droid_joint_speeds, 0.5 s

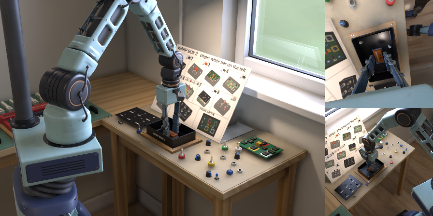R joints -32 43 -2 105 3 32 100, 449 248 841, 1 0 -100, -95 -31 -1, 32. Torso joints 383. Base. Camera -163 -1256 1650, 33 85 -41, 93 -36 0

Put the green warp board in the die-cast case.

[0.08, -0.16, -0.01, -0.01, 0.00, 0.17, -0.08, 0.82, 0.000, 0.000, 0.000, 0.000]
